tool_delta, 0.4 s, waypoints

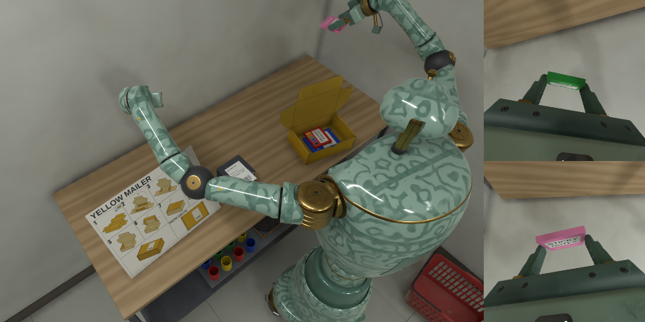R 361 733 1186, -57 71 41, -58 0 -81, 75. L -302 840 872, -8 69 72, -99 0 -11, 63. Base. Camera 2057, 1 80 60, 100 -1 0

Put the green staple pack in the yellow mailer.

R500501499500500500499 L500500499500500500498 B512406495
